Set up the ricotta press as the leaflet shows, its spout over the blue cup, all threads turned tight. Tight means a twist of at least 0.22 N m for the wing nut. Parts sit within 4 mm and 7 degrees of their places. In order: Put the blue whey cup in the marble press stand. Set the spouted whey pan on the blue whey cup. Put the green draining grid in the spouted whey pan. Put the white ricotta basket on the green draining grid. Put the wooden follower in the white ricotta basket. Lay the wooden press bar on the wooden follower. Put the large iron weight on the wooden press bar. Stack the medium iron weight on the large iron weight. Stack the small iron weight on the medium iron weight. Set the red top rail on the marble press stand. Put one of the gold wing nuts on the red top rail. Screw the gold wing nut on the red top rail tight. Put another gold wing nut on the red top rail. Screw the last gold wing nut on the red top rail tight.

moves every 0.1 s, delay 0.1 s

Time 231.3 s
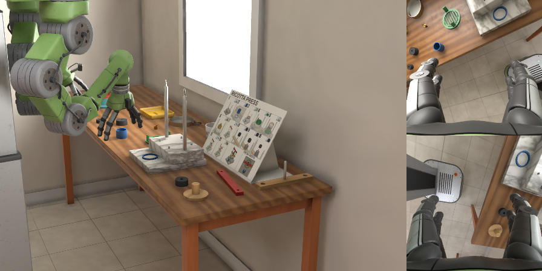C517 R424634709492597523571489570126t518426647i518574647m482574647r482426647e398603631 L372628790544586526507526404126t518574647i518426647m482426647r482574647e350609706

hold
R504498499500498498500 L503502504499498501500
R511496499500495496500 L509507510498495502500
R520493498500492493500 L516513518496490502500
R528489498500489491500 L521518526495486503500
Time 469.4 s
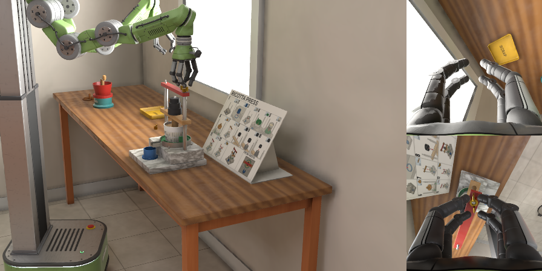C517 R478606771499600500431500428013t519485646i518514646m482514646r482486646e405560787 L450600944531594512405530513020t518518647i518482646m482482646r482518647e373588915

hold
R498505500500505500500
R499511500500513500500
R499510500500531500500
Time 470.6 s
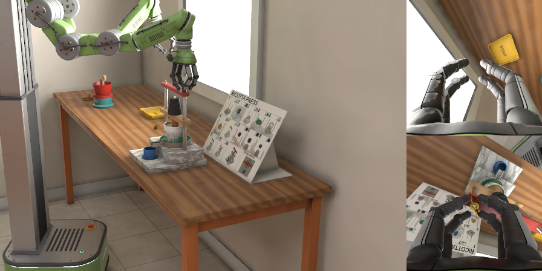C517 R479610771500600500428500569013t519485646i518514646m482516647r482486646e406569787 L450599944532594512406530514020t518518647i518482646m482482646r482518647e373588915

R498499500500559500500m500497500e502500500
R499499500500560500500e501499500
R499500500500559500500t500501500
R499500500500559500500m500497499e503501500
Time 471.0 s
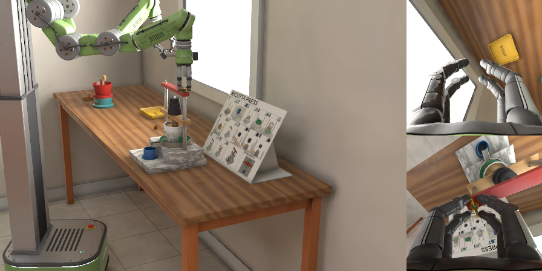C517 R479609771500600500504500600012t519486647i518514646m482515647r482486646e406569787 L450600944531594512406530513020t518518647i518482646m482482646r482518647e373588915

R498499500500560500500e503500500
R498499500500559500500e502499500
R498499500500554500500e502498500
R499492500500527500500
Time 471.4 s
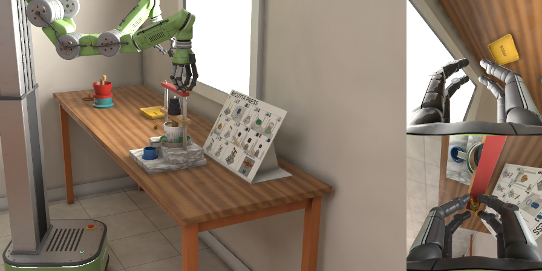C517 R479610771500600500578500563013t519485647i518514646m482515647r482486646e406570787 L450600944531594512406530513020t518518647i518482646m482482646r482518647e373588915

R498486500500495500500m500497498
R498484500500468499500
R498487500500452500500m500499499
R498492501500443500500m500501501
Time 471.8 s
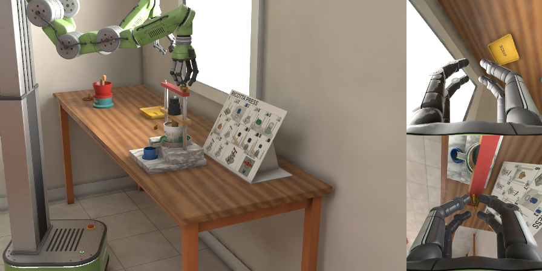C517 R479605771500600500568500573012t519486647i518514646m482512645r482486646e406565787 L450600944531594512406530514020t518518647i518482646m482482646r482518647e373588915

R499496501500439500500t500499500m500502501
R499499500500439500500
R499499500500439500500e501495500
R498499500500438500500
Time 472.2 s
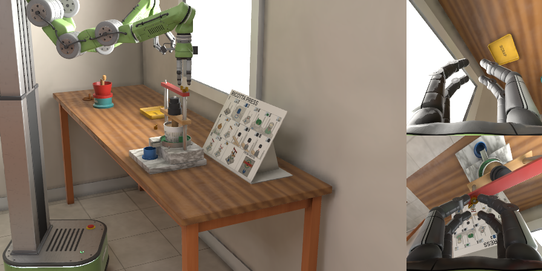C517 R479604771500600500488500599013t519485647i518514646m482514646r482486646e405559787 L450600944531594512406530513020t518518647i518482646m482482646r482518647e373588915

R498499500500438500500e501498500
R498498500500438500500e501500500
R498500500500438500500e502503500
R499499500500438500500e502501500
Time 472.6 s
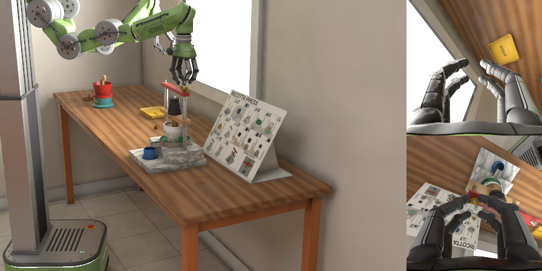C517 R478604771500600500415500553013t519485647i518514646m482514646r482486646e405559787 L450600944531594512406530513020t518518647i518482646m482482646r482518647e373588915

R499499500500438500500e501499500
R498499500500438500500e501499500
R498500500500439500500e500501500
R498504500500448500500
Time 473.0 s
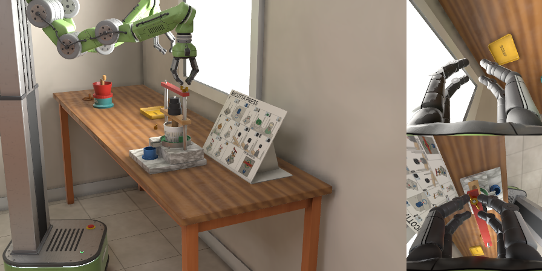C517 R478604771500600500405500468013t519485647i518514646m482514646r482486646e405558787 L450600944531594512406530513020t518518647i518482646m482482646r482518647e373588915

R499508500500460500500e501504500
R498513501500477500500e501510500 Le502499500
R498515500t500503500i500498500m500498500r500502500
R499509500t500506500i500496500m500496500r500504500
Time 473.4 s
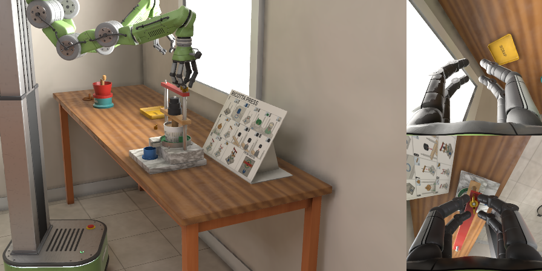C517 R478608771499600500431499427013t519485647i518514646m482514646r482486646e405560787 L450600944531594512406530514020t518518647i518482646m482482646r482518647e373588915

Ri500496500m500496500r500504500
Rt500506500i500495500m500495500r500504500
Rt500506500i500495500m500495500r500504500
Rt500500499i500495500m500495500r500504500
